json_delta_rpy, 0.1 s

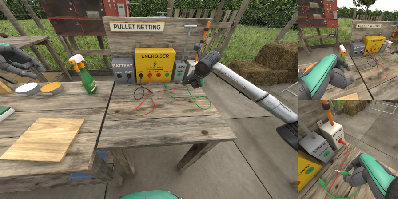R 657 -272 74, 39 46 -80, 30 -88 -36, 3, tips 15 33 124, 16 58 126, 7 45 64, -10 43 56, -22 42 51. L 510 335 248, -2 -64 -77, -100 4 -1, 11, tips 15 -28 125, 15 -66 125, 6 -43 74, -10 -40 66, -21 -39 60. Base. Head -5 32. Camera 182 -8 420, 71 -7 -70, -9 -100 2

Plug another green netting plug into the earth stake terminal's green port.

{"right": {"position": {"x": 9.6, "y": -1.5, "z": -3.0}, "rotation": {"roll": 0.8, "pitch": 0.4, "yaw": -4.5}, "grip": 0.00, "thumb": {"thumb_x": 1.0, "thumb_y": 1.9, "thumb_z": -0.8}, "index": {"index_x": 0.5, "index_y": -2.0, "index_z": -0.7}, "middle": {"middle_x": 0.0, "middle_y": 0.0, "middle_z": -1.1}}}
